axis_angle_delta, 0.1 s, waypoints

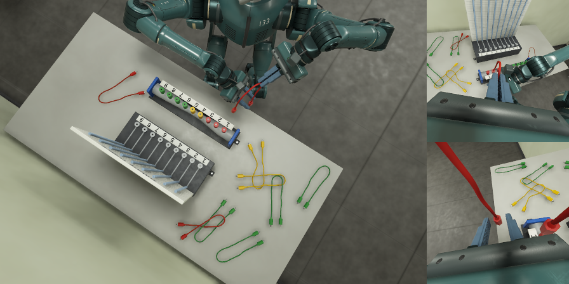R 435 41 205, 31 68 -66, 92 -40 1, 34. L 427 58 404, 42 -62 -66, -82 -57 1, 4. Base. Camera 737 -56 1187, -13 -2 -99, -13 99 0

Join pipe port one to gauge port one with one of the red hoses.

right position: 0.2 0.4 -0.3; rotation: 0.71 -0.15 -0.69 0.9
left position: 0.1 -0.1 0.0; rotation: -0.14 0.17 0.98 0.4; gripper: 0.0
base: 0.0 0.0 0.0
